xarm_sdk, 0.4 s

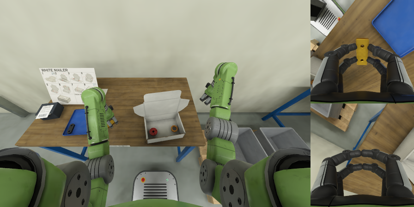R 561 -355 161, 1 0 -100, -55 83 0, 0, tips 18 -8 130, 18 5 130, -18 6 130, -18 -7 130. L 428 285 114, 0 1 -100, 68 73 1, 21, tips 18 18 145, 18 -19 145, -18 -19 145, -18 19 145. Base. Head 0 52. Camera 109 -1 722, 61 0 -79, 0 -100 0
right.set_servo_cartesian([561.3, -355.3, 160.6, -179.9, 0.3, -146.5])
right.set_gripper_position(0)
right.move_thumb(18.3, -8.3, 130.0)
right.move_index(18.4, 4.7, 129.9)
right.move_middle(-18.4, 6.3, 130.2)
right.move_ring(-18.4, -6.6, 129.9)
left.set_servo_cartesian([428.3, 284.6, 114.2, 179.5, -0.3, 136.8])
left.set_gripper_position(144)
left.move_thumb(18.0, 18.4, 145.3)
left.move_index(18.4, -18.9, 145.2)
left.move_middle(-18.4, -18.7, 144.8)
left.move_ring(-18.4, 18.6, 145.2)
base.move(0.0, 0.0, 0.0)
head.move(0.0, 51.9)

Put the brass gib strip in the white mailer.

right.set_servo_cartesian([561.3, -355.2, 160.7, -179.9, 0.3, -146.5])
right.move_thumb(18.3, -7.1, 129.5)
right.move_index(18.4, 1.9, 128.7)
right.move_middle(-18.4, 3.7, 129.1)
right.move_ring(-18.4, -3.8, 128.6)
left.set_servo_cartesian([393.7, 188.5, 113.6, 179.9, 0.0, 151.2])
left.set_gripper_position(43)
left.move_thumb(18.1, -7.8, 132.1)
left.move_index(18.4, 17.5, 125.0)
left.move_middle(-18.4, 17.7, 125.1)
left.move_ring(-18.4, -18.2, 125.0)
base.move(0.0, -0.1, 0.0)
